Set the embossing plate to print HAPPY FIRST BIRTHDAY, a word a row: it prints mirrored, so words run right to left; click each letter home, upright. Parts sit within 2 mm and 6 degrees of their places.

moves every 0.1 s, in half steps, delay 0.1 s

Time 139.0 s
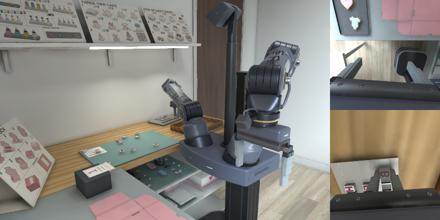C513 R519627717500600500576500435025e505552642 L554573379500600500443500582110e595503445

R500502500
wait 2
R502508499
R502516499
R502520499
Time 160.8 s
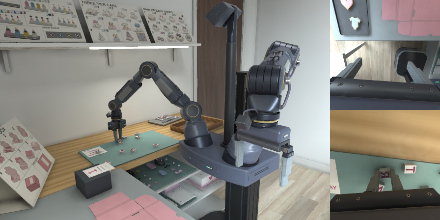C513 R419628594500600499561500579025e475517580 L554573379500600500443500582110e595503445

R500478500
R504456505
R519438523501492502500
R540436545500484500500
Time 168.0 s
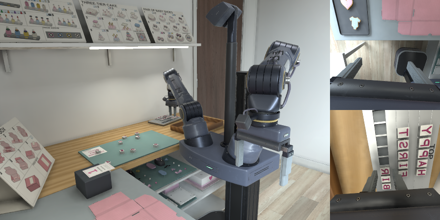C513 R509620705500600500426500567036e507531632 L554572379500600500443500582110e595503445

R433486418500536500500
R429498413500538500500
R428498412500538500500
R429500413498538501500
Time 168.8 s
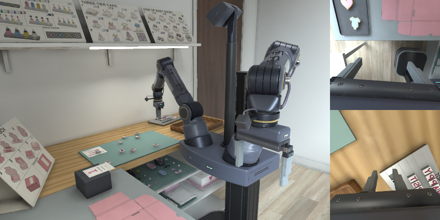C513 R480616671500600500470500595036e498513608 L554573379500600500443500582110e595503445

R429498413500540500500
R430500415498540501500
R428500412498540501500
R429498416498538501500
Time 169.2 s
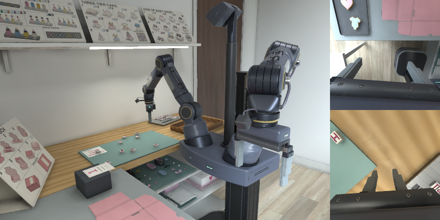C513 R465615652500600500497500600036e497509600 L554573379500600500443500582110e595503445

R429498413500540500500
R429500413500540500500
R430500415498538501500
R429502413498540501500
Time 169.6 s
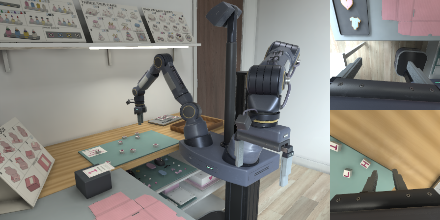C513 R448615632500600500529500596036e494507593 L554573379500600500443500582110e595503445

R430506415500540500500
R431518417500538500500e455516464
R434530420498538501500
R449532438498534501500
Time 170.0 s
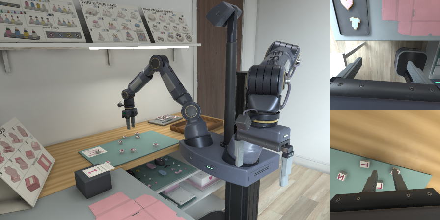C513 R433618614500600500554500584036e485511586 L554573379500600500443500582110e595503445

R464526460498526501500
R485514481500514500500
hold
hold
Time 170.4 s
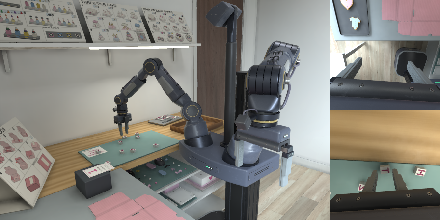C513 R426623607500600500566500575036e481513583 L554573379500600500443500582110e595503445

hold
hold
hold
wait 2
R503510503
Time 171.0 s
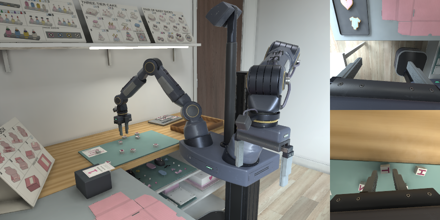C513 R426623607500600500566500575036e481513583 L554573379500600500443500582110e595503445

R503520503498502501500
R501526502
R501524502
hold
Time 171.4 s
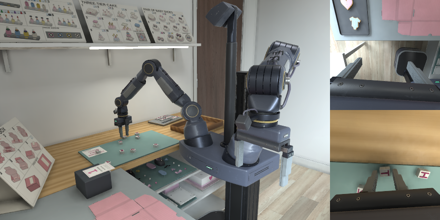C513 R426627607500600499567501574036e479515584 L554573379500600500443500582110e595503445

R501504502
hold
R503498500501500502464
hold
R503498500500500500500
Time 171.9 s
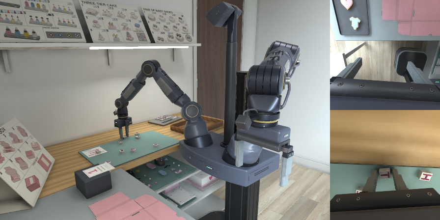C513 R426629607500600499567501574036e478516584 L554573379500600500443500582110e595503445

hold
hold
hold
hold
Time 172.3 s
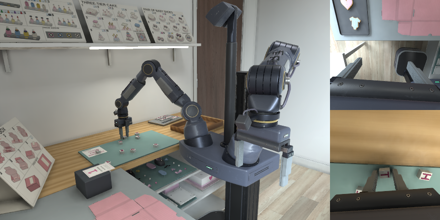C513 R427629607500600499567501574026e478516584 L554573379500600500443500582110e595503445

hold
R501488502
R501466502
R509446511500494500500
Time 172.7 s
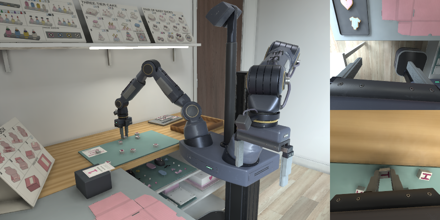C513 R427627607500600499567501574025e480514584 L554573379500600500443500582110e595503445

R526432528500486500500
R545446551500476500500
R561470571500468500500
R570492582500462500500
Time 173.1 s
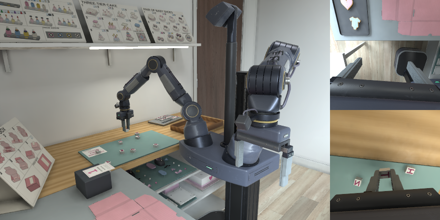C513 R431616613499600500560501580025e487509586 L554573379500600500443500582110e595503445

R571500584500460500500
R573500582502462499500
R571498584502462499500
R570498582500460500500
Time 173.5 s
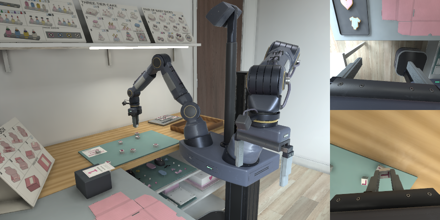C513 R446616630500600499535501593025e494507592 L554573379500600500443500582110e595503445

R571500584500460500500
R571500584500460500500
R571498584502460499500
R571498584502460499500
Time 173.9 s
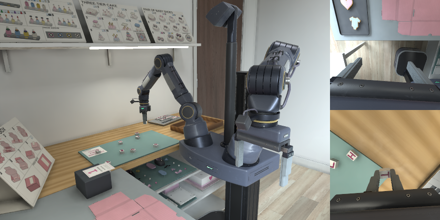C513 R460616647500600499508501600025e496508598 L554573379500600500443500582110e595503445

R573500585500460500500
R571500584500462500500
R574498584501460502500
R573498582501460502500
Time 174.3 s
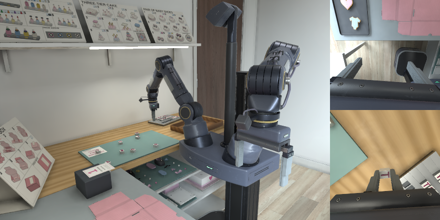C513 R475616664500600499480501598025e497512605 L554573379500600500443500582110e595503445

R570500582502460499500
R571502584502460499500
R570502582500460500500
R570508582501462502500
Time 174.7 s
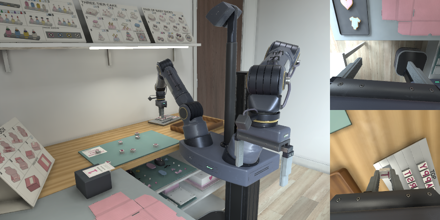C513 R491616684501600499450501586025e499520618 L554573379500600500443500582110e595503445

R569520581501462502500
R563526570500464500500
R546526553500470500500
R528518531503480500500
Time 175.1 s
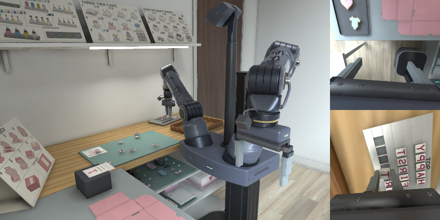C513 R503619698500600499431501572025e503528628 L554572379500600500443500582110e595503445

R512508511
hold
R500498500
hold
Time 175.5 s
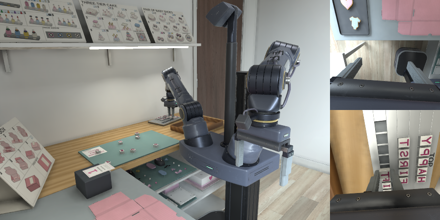C513 R507622702500600500425500566025e505531631 L554573379500600500443500582110e595503445

hold
R502508499500498500500
R500518497
R499520498
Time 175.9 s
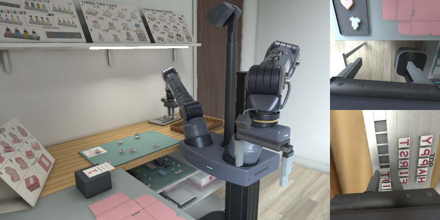C513 R507623702500600500424500565025e505531631 L554573379500600500443500582110e595503445

R500516500
R500514500
R502514499
R502510499
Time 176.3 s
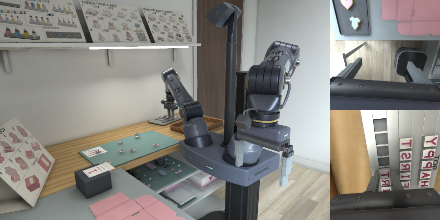C513 R507626702500600500424500565025e505533632 L554573379500600500443500582110e595503445

hold
hold
hold
R501508502
R501516502
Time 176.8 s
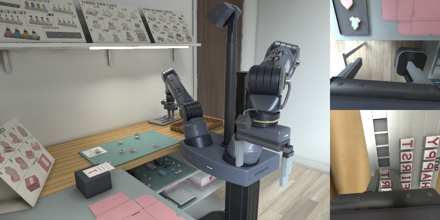C513 R507627702500600500424500565025e505533633 L554573379500600500443500582110e595503445

R501520502
R501524502
hold
R501520502
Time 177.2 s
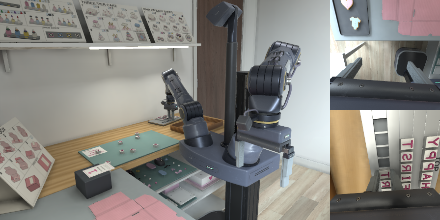C513 R507628702500600500424500565025e505533633 L554573378500600500443500582110e595503445

R501508502
R501498502
R501494502
hold
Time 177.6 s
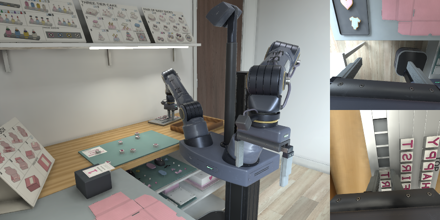C513 R507628702500600500424500565025e505533633 L554573379500600500443500582110e595504445

hold
hold
R501494502500500500511
hold
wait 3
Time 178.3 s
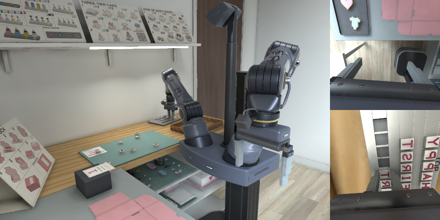C513 R507628702500600500424500565025e505533633 L554572379500600500443500582110e595503445

R502498499
R502488499
R502470499
R496452493500506500500
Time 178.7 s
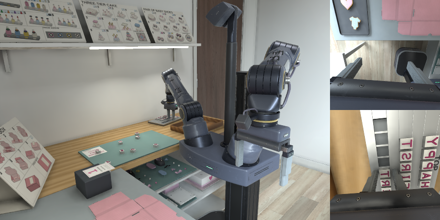C513 R507626702500600500424500565036e505533632 L554572379500600500443500582110e595503445

R488444482500514500500
R475454466500524500500
R465474451500532500500
R457490442499538498500
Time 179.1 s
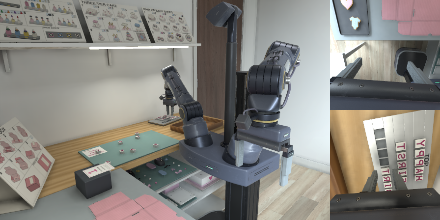C513 R503616697500600500433500574036e503524625 L554572379500600500443500582110e595503445

R456498440499538498500
R455500442500538500500
R457498442500538500500
R455498442498540501500
